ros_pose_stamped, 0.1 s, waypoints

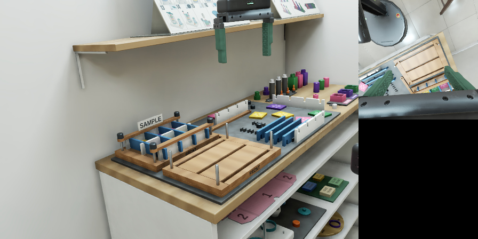R 226 417 325, 0 0 -100, 0 100 0, 110. Base. Camera -386 845 414, 88 -36 -30, -40 -91 -9
pose: {position: {x: 0.2259, y: 0.4173, z: 0.3246}, orientation: {x: 0.000, y: 1.000, z: -0.001, w: 0.000}}
gripper: {position: 0.1100}
base: {forward: 0.0000, left: 0.0000, turn_left: 0.000}

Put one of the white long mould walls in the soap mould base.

pose: {position: {x: 0.2259, y: 0.4173, z: 0.2946}, orientation: {x: 0.000, y: 1.000, z: 0.000, w: 0.000}}
base: {forward: 0.0000, left: -0.0007, turn_left: 0.000}
